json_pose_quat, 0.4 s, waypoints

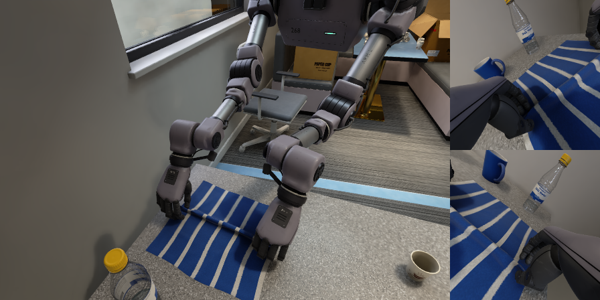R 711 -54 15, -2 0 -100, 96 28 -2, 21, tips 15 28 124, 22 65 125, 5 64 125, -12 61 122, -32 64 110. L 656 187 15, -1 -9 -100, -100 -8 2, 17, tips 15 -31 124, 22 -64 125, 5 -63 125, -12 -62 122, -31 -63 109. Base. Camera 957 347 561, -59 -54 -60, -64 77 -6
{"right": {"position": [0.711, -0.054, 0.015], "rotation": [0.008, -0.600, -0.800, 0.007], "gripper": 0.021, "thumb": [0.015, 0.028, 0.124], "index": [0.022, 0.065, 0.125], "middle": [0.005, 0.064, 0.125], "ring": [-0.012, 0.061, 0.122], "little": [-0.032, 0.064, 0.110]}, "left": {"position": [0.656, 0.187, 0.015], "rotation": [0.036, 0.733, -0.679, 0.028], "gripper": 0.017, "thumb": [0.015, -0.031, 0.124], "index": [0.022, -0.064, 0.125], "middle": [0.005, -0.063, 0.125], "ring": [-0.012, -0.062, 0.122], "little": [-0.031, -0.063, 0.109]}, "base": [0.000, 0.000, 0.000]}

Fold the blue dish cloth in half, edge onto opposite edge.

{"right": {"position": [0.704, -0.055, 0.013], "rotation": [0.009, -0.600, -0.800, 0.009], "gripper": 0.009, "thumb": [0.015, 0.035, 0.124], "index": [0.022, 0.058, 0.125], "middle": [0.005, 0.057, 0.125], "ring": [-0.011, 0.051, 0.122], "little": [-0.030, 0.055, 0.109]}, "left": {"position": [0.649, 0.184, 0.012], "rotation": [0.039, 0.733, -0.679, 0.026], "gripper": 0.005, "thumb": [0.015, -0.038, 0.124], "index": [0.022, -0.057, 0.125], "middle": [0.005, -0.057, 0.126], "ring": [-0.012, -0.054, 0.122], "little": [-0.030, -0.055, 0.109]}}
